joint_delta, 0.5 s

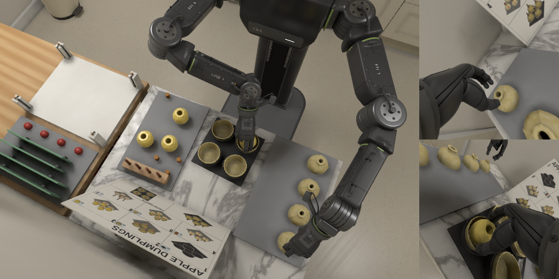R joints 96 15 -111 114 47 -66 93, 456 55 53, 0 0 -100, 94 35 0, 56, tips 13 5 105, 20 74 106, 5 74 105, -8 35 48, -18 35 43. L joints 81 37 -79 48 89 -52 -12, 711 307 84, 0 0 -100, -94 34 0, 33, tips 12 -16 105, 20 -62 105, 5 -62 105, -8 -34 56, -18 -33 51. Torso joints 652. Base. Camera 839 145 1017, -31 -20 -93, -44 90 -5

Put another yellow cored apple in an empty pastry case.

R571585518567567506455501t500500500i500499500m500499500r500499506l500498505 L500500499501499500501499t500500500i500500500m500500500r500500499l500500500 B500500500
